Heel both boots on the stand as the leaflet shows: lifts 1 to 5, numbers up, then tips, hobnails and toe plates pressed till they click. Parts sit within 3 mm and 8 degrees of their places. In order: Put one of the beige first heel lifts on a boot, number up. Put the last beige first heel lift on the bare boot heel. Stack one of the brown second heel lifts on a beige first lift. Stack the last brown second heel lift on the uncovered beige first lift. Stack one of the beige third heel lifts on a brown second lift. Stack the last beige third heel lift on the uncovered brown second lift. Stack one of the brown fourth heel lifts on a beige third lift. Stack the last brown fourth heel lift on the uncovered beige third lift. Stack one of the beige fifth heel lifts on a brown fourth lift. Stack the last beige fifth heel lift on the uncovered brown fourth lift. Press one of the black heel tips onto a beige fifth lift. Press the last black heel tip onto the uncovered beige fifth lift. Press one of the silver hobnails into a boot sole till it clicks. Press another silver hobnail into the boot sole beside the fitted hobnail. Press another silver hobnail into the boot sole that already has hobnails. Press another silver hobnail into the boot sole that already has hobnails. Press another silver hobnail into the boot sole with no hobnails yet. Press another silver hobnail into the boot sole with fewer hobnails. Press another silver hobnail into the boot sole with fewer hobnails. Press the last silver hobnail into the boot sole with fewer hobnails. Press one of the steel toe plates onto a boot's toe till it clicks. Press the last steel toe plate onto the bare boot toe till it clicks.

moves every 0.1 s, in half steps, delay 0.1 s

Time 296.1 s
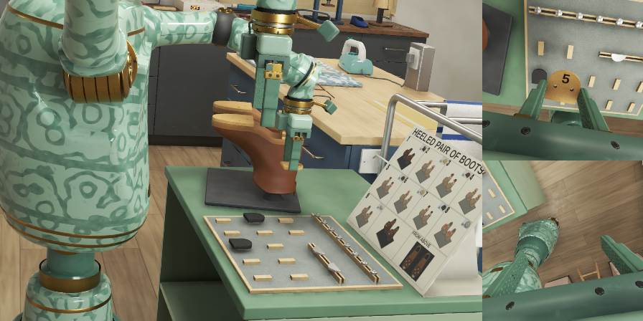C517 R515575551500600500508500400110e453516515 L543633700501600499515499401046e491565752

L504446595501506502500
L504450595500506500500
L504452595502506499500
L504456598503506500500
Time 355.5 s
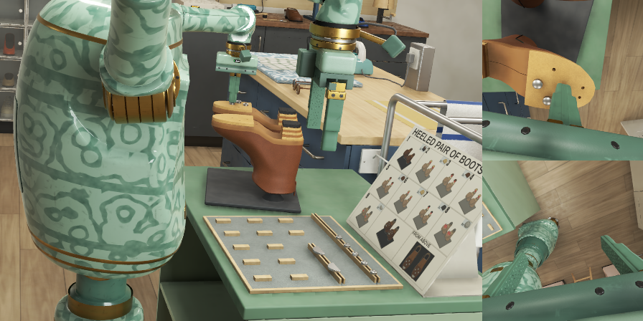C517 R535575526500600500508500400110e473516491 L507621791500600500400500500000e450566748

hold
hold
hold
hold
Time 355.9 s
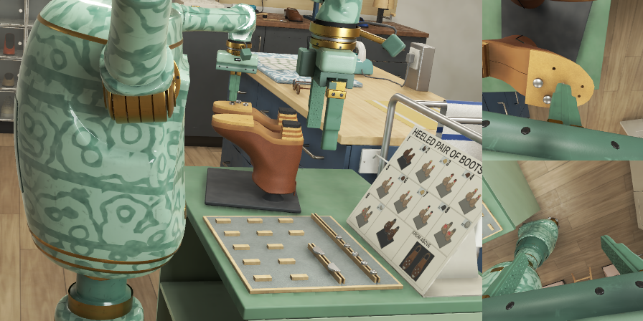C517 R535575526500600500508500400110e473516491 L507621791500600500400500500000e450566748

hold
hold
L498498501
hold
hold
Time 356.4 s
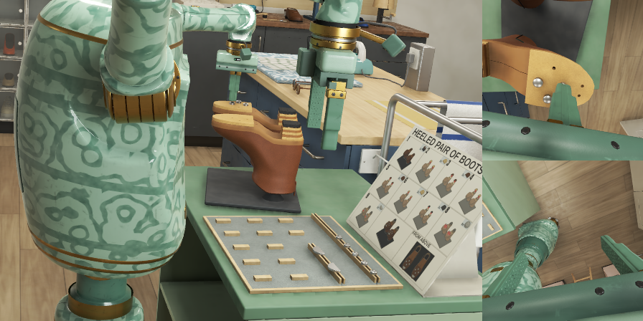C517 R535575527500600500508500400110e473516491 L507621792500600500400500500000e450566748

hold
Re504510492 L501482494
L506466485
L518462464
L532466440500498500525
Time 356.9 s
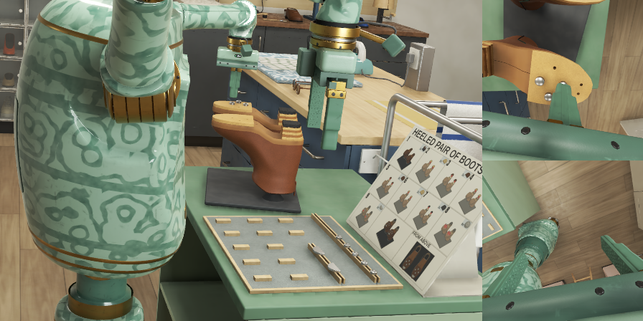C517 R535575526500600500508500400110e473518490 L508616789500600500400500500000e449565748

L541474421500494500500
L547482406498494501500
L546490402498496501500
L546496399497496500500
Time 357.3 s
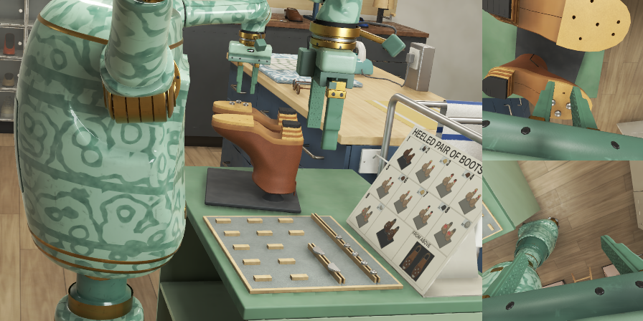C517 R535575526500600500508500400110e473518490 L518611771500600501400500496025e450565748

L546500399497494500500
L548504401498494501500
L549508400498494501500
L550512401
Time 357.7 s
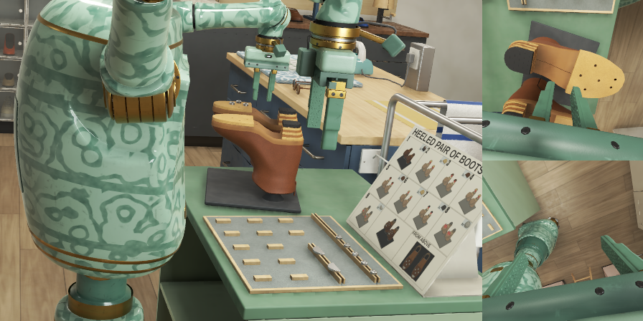C517 R535575526500600500508500400110e473518490 L528611750499600501400500492025e458567748

L552518403499496498500
L551520406499494498500
L552522407500494500500e574516489
L556528409500496500500e578514483
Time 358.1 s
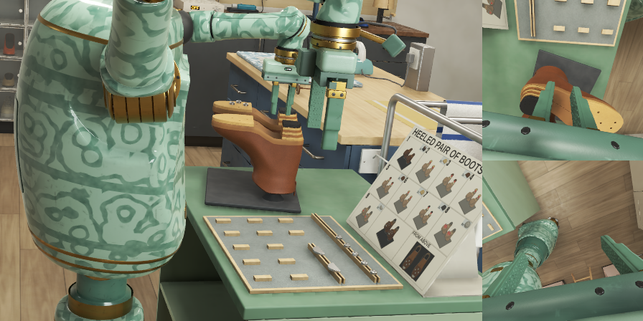C517 R535575527500600500508500400110e473518490 L539615729500600500401500488025e473571747

L557532413499496498500
L557538416499494498500
L558544421500494500500
L561550425500496500500
